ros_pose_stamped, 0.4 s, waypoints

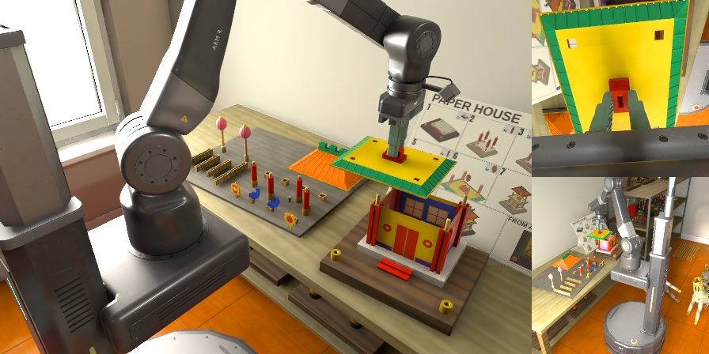R 484 -248 244, 0 1 -100, -100 -9 -1, 19. Base. Camera -261 -605 651, 61 61 -52, 70 -72 -2
pose: {position: {x: 0.4843, y: -0.2479, z: 0.2443}, orientation: {x: -0.737, y: 0.676, z: 0.001, w: 0.005}}
gripper: {position: 0.0186}
base: {forward: 0.0000, left: 0.0000, turn_left: 0.000}

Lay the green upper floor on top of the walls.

pose: {position: {x: 0.4629, y: -0.3253, z: 0.2297}, orientation: {x: -0.739, y: 0.674, z: -0.001, w: 0.002}}
gripper: {position: 0.0118}
